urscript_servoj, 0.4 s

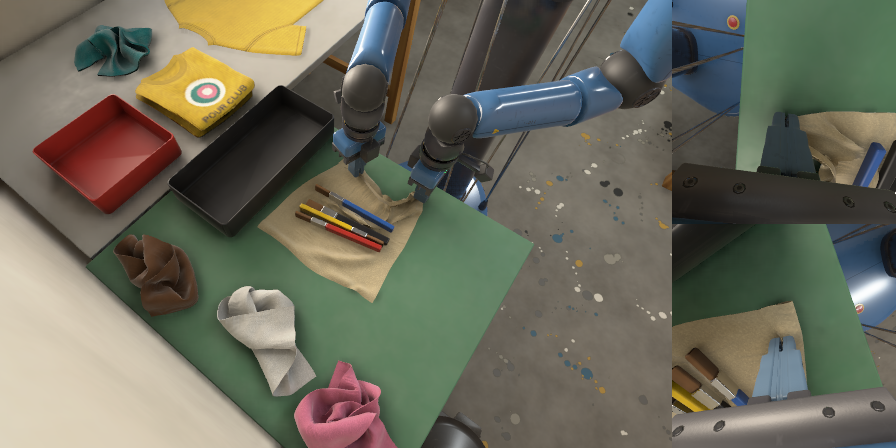R joints -24 -12 108 0 -96 -48, 335 -103 820, 0 -1 -100, -95 31 0, 2. L joints -38 -12 107 0 -95 -52, 302 45 817, 0 -1 -100, 100 1 0, 2. Torso joints 748. Base. Camera 763 158 1503, -38 -28 -88, -60 80 1
servoj([-0.4206, -0.2154, 1.8846, -0.0071, -1.6697, -0.8379]) # right
rq_move(250) # right
servoj([-0.6545, -0.2158, 1.8756, 0.0029, -1.6537, -0.9086]) # left
rq_move(250) # left
set_torso([0.748])
set_base([0.000, 0.000, 0.0000])

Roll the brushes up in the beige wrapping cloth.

servoj([-0.4162, -0.2316, 1.9202, -0.0051, -1.6927, -0.8829]) # right
rq_move(243) # right
servoj([-0.6476, -0.2254, 1.9055, 0.0025, -1.6750, -0.9154]) # left
rq_move(247) # left
